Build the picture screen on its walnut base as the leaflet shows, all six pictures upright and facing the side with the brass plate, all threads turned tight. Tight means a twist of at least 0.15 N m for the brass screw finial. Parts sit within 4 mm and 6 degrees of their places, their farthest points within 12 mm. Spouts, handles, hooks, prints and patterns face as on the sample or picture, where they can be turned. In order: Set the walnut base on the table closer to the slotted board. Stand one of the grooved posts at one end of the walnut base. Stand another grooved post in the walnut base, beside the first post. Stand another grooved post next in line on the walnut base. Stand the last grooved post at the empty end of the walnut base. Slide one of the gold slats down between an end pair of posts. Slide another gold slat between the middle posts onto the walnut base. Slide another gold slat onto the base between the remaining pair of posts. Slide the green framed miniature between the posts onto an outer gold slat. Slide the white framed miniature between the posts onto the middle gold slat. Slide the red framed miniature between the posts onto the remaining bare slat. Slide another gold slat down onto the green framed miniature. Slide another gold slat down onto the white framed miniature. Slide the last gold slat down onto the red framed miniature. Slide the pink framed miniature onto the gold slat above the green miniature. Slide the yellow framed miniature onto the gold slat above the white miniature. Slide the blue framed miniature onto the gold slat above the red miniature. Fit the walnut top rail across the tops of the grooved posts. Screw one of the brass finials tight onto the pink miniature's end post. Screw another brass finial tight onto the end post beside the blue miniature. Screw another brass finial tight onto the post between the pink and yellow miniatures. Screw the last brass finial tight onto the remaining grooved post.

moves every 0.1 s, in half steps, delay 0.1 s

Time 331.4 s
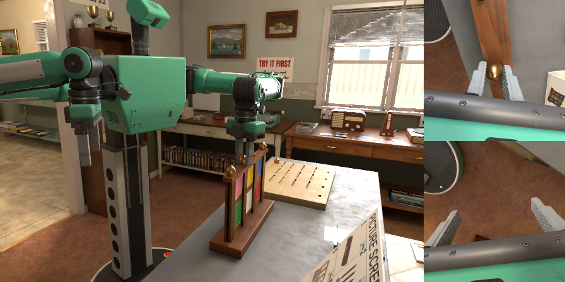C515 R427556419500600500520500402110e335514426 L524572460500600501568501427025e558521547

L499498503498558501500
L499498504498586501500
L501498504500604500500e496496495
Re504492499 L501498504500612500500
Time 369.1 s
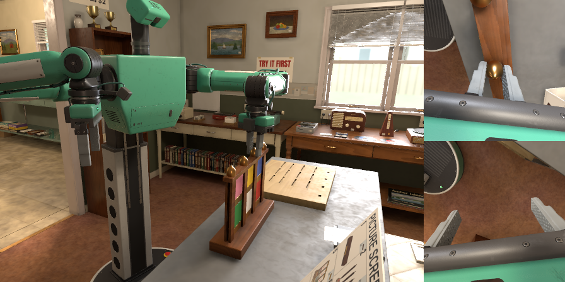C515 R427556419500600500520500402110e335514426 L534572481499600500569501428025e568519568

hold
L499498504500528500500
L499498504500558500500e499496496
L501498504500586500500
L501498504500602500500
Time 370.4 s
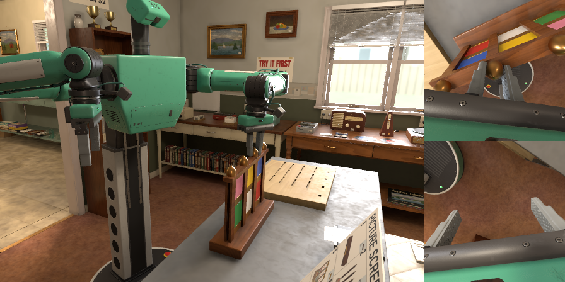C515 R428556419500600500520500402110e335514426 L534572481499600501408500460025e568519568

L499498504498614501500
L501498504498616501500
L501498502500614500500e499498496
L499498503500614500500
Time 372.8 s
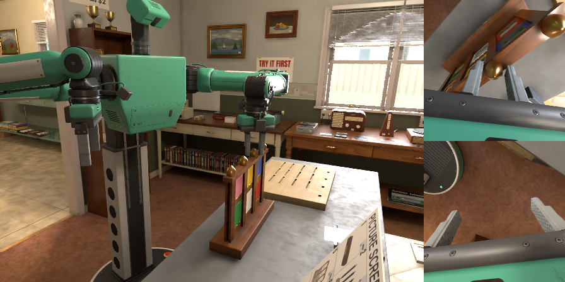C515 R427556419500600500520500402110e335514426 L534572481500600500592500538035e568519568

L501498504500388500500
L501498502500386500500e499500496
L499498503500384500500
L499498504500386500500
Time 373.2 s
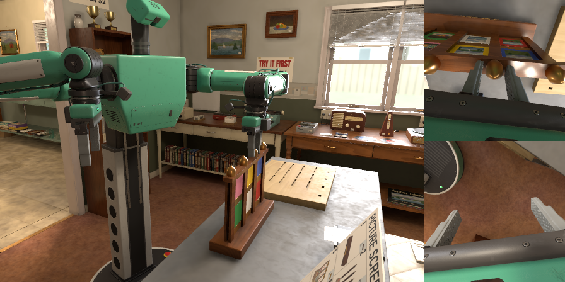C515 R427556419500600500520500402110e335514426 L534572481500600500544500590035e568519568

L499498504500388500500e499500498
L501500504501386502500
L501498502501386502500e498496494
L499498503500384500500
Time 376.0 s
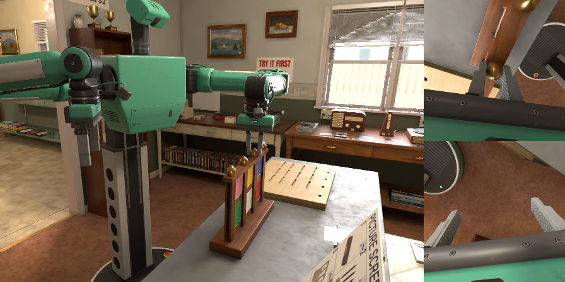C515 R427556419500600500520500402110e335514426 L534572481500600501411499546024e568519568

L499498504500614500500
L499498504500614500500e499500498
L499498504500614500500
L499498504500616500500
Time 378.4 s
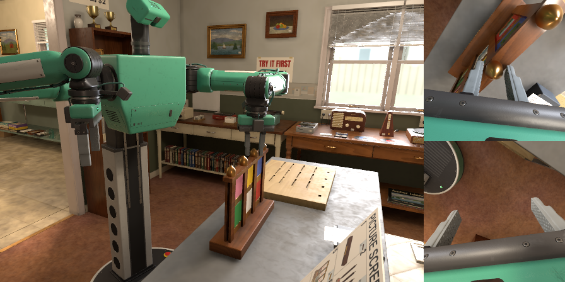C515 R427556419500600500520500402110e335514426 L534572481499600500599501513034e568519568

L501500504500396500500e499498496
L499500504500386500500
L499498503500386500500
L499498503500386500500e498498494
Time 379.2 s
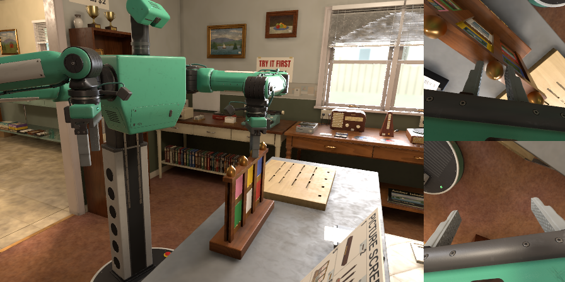C515 R427556419500600500520500402110e335514426 L534573481500600500475500597034e568519568

L499498503500386500500
L501498502500386500500e499498496
L501498504501386502500
L499498504500386500500
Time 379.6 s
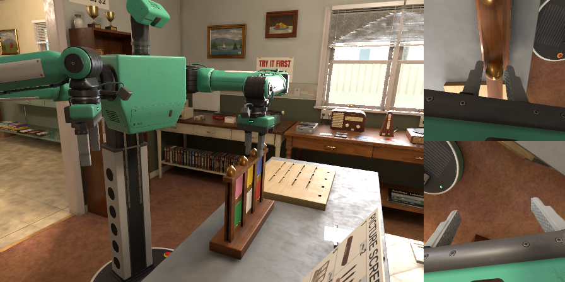C515 R427556419500600500520500402110e335514426 L534572481500600500412499547034e568519568

L499498504500386500500e499500496
L499498503500386500500
L501498502500386500500
L501498502500386500500e499500498
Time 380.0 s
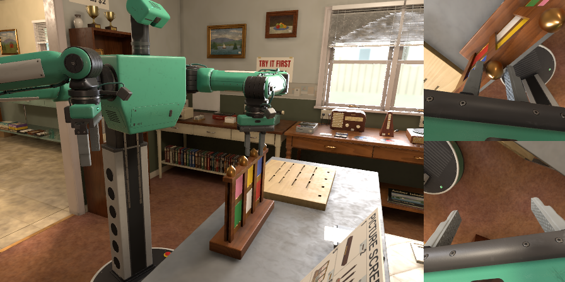C515 R427556419500600500520500402110e335514426 L534572481500600501403500476034e568519568

L501500504500384500500
L499498504500386500500e499498496
L499498504500388500500
L499498503498402501500
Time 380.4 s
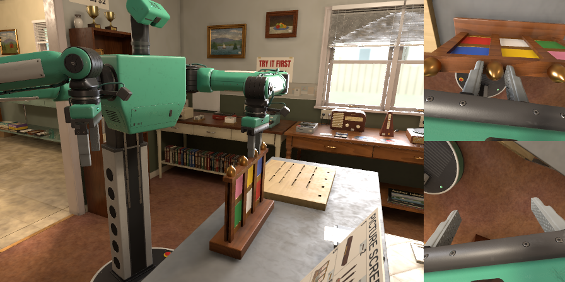C515 R427556419500600500520500402110e335514426 L534572481500600501462501408034e568518568

L499498503498422501500e499500498
L501498504500456500500
L501498504500484500500
hold
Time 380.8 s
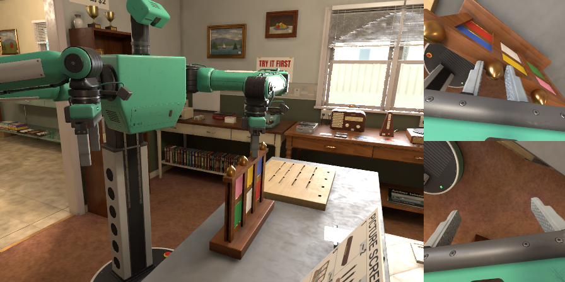C515 R427556419500600500520500402110e335514426 L534573481500600501498501400034e568518568

L499498503500500500466
hold
hold
hold
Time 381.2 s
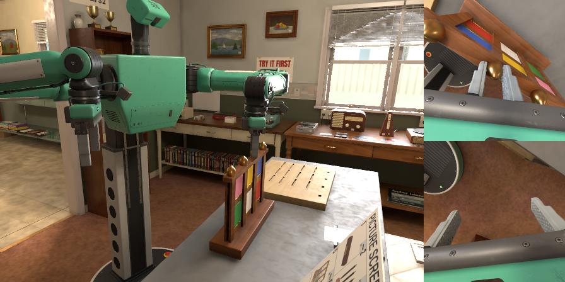C515 R427556419500600500520500402110e335514426 L534572481500600501498501400024e568518568

L499498503498504501500
L499498503498524501500
L499498503500550500500
L499498503500578500500
L501498504500598500500e499500498
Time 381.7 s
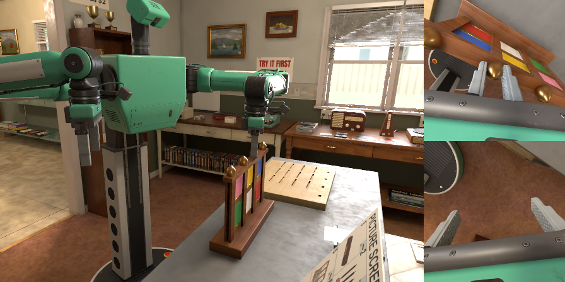C515 R428556419500600500520500402110e335514426 L534573481499600500480500402024e568519568

L501498504500606500500
L499498504500608500500
L499498504500610500500e499500498
L499498504500608500500
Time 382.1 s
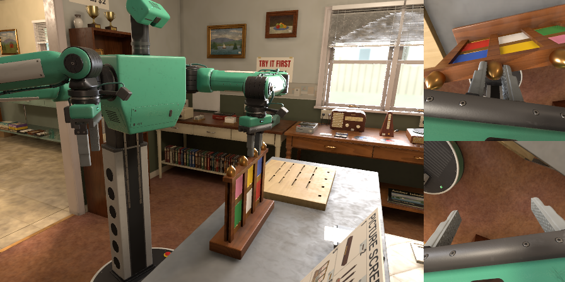C515 R427556419500600500520500402110e335514426 L534573481500600501419500442024e568519568

L499498504500608500500
L499498504500608500500e499500498
L501498504500610500500
L501498504500610500500
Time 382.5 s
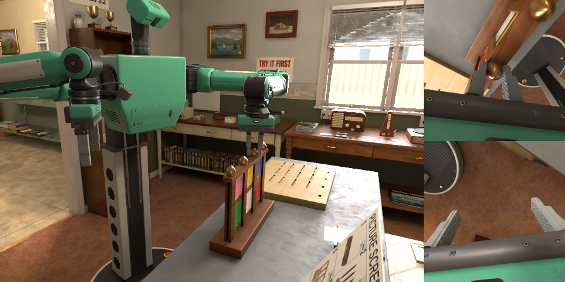C515 R427556419500600500520500402110e335514426 L534573481500600500401500517024e568519568

L501498504500608500500e499500498
L501498504500608500500
L499498504500610500500
L499498504500610500500e499500498
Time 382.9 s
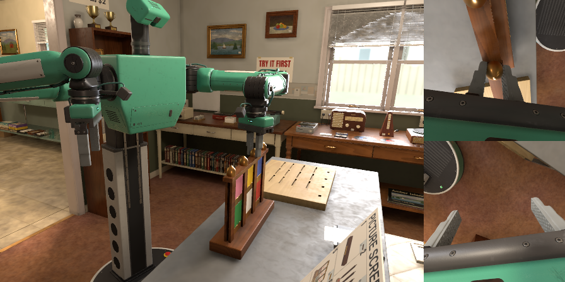C515 R427556419500600500520500402110e335514426 L534573481500600500451500587024e568519568

L499498504500610500500
L499498504500606500500
L499498504500592500500
L501498504500574500500e499496496
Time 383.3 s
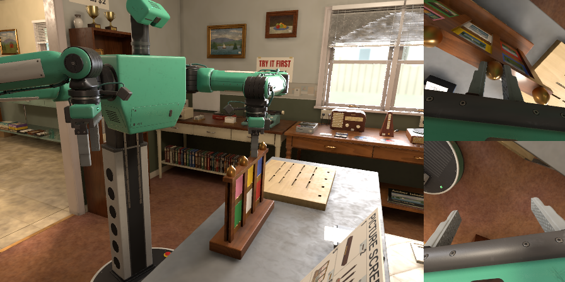C515 R427556419500600500520500402110e335514426 L534573481500600500519500598024e568519568

L501498504500556500500
L499498503500544500500
L499498503500532500500
L499498503500526500500
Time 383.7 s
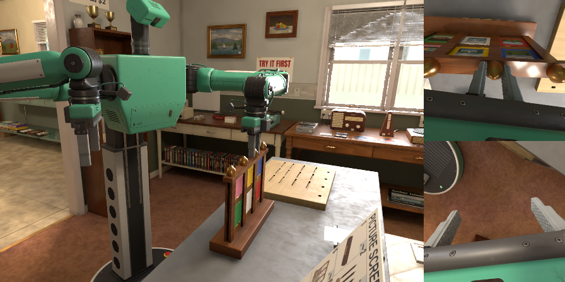C515 R427556419500600500520500402110e335514426 L534573481500600500559500580024e568519568

L501498504500524500500
L501498504500522500500
L501498504500522500500
L499498504500522500500
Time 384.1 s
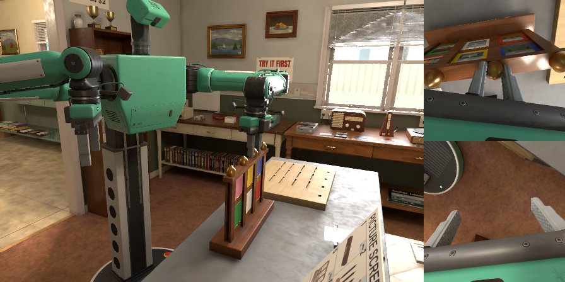C515 R427556419500600500520500402110e335514426 L534573481500600500574500567024e568519568

L499498503500524500500
L499498503500524500500
L499498504500524500500
L499498504500524500500
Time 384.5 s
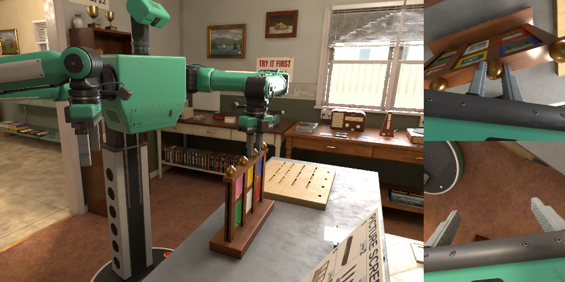C515 R428556419500600500520500402110e335514426 L534573481500600500584500554024e568519568

L501498504500524500500
L501498504500522500500
L501498504500516500500
L499498504500512500500
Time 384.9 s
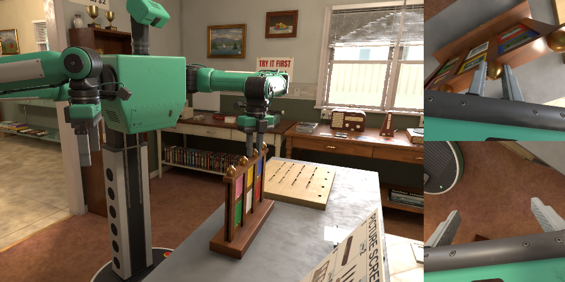C515 R427556419500600500520500402110e335514426 L534573481499600500591500541024e568519568

L499498504500510500500e499494496
L499498504500510500500
L499498504500510500500
L501498502500510500500
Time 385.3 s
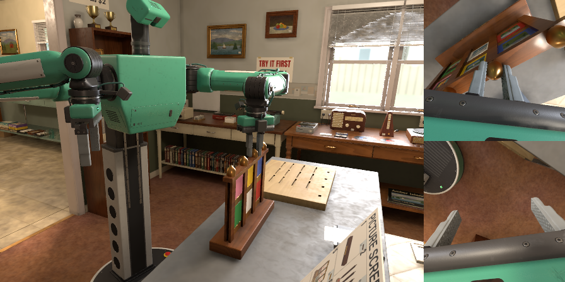C515 R427556419500600500520500402110e335514426 L534573481499600500594500534024e568519568

L501498502500510500500
L501498502500510500500
L499498504498510501500
L499498503500498500500
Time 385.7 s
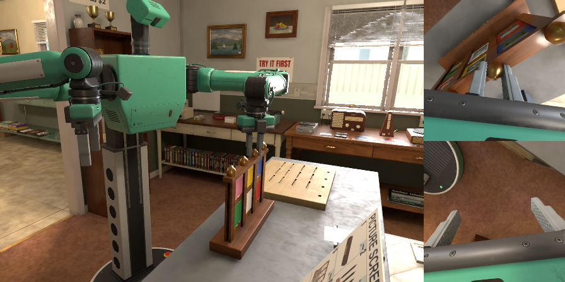C515 R427556419500600500520500402110e335514426 L534573481499600501596500530024e568519568

hold
hold
hold
hold
L501498502500514500500
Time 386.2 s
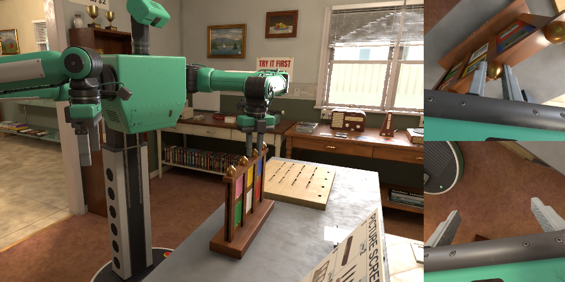C515 R427556419500600500520500402110e335514426 L534573481499600501596500530024e568519568

L501498502500526500500
L501498502498522501500
L499498504498512501514
hold
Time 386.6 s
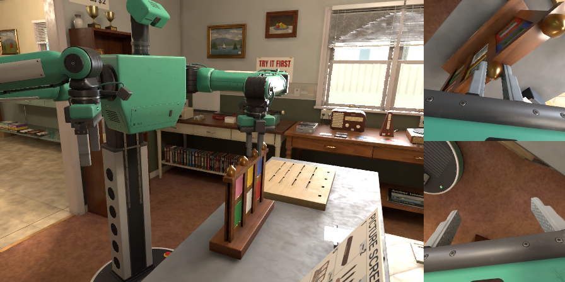C515 R427556419500600500520500402110e335514426 L534573481499600501598500519024e568519568

hold
hold
L501496502500500500500
L501480502
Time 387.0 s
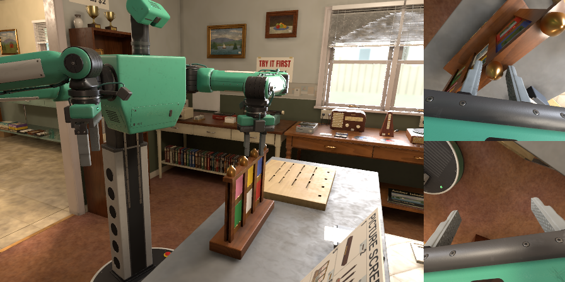C515 R427556419500600500520500402110e335514426 L534573481499600500599501517038e568519568

L499462504
L499454511500496500500
L498458520500490500500
L497468532500482500500
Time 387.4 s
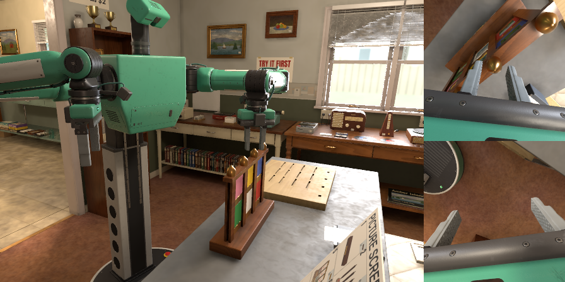C515 R427556419500600500520500402110e335514426 L534567481499600500598501518038e568516568

L495476545500474500500e511486534
L495478556500468500500e511482541
Re501502497 L492478563500464500500
L492478563500464500500
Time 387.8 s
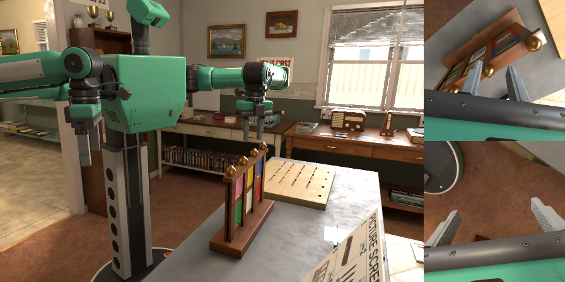C515 R428556419500600500520500402110e335514426 L534561490500600500594500535038e570513575

L493476559500466500500
L495484550501470502500
L496486541501476502500
L499490530500484500500
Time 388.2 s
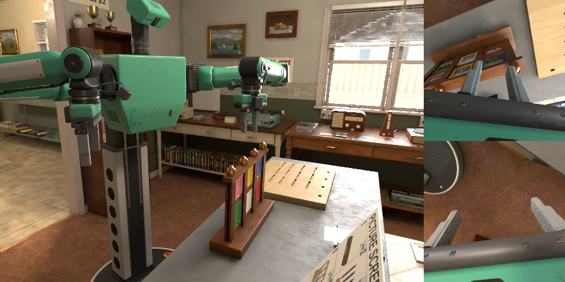C515 R427556419500600500520500402110e335514426 L532557502499600500582501557038e572510585

L498492521500490500500
hold
hold
hold
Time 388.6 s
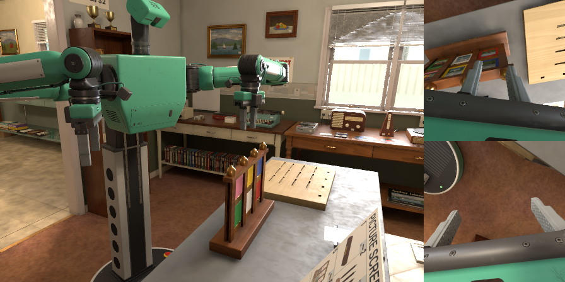C515 R427556419500600500520500402110e335514426 L532556506499600500577501564038e573510589

hold
hold
hold
hold
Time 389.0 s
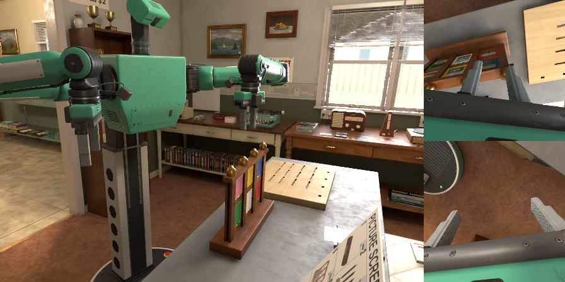C515 R427556419500600500520500402110e335514426 L532556506499600500577501564038e573510589

hold
hold
hold
hold
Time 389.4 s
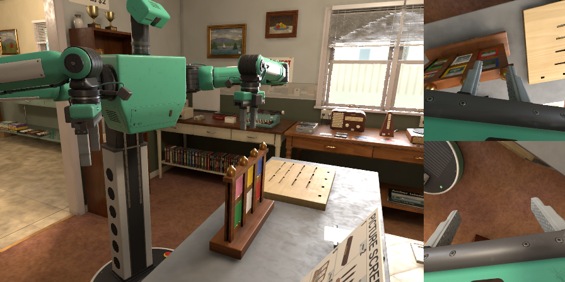C515 R427556419500600500520500402110e335514426 L532556506499600500577501564038e573510589

done
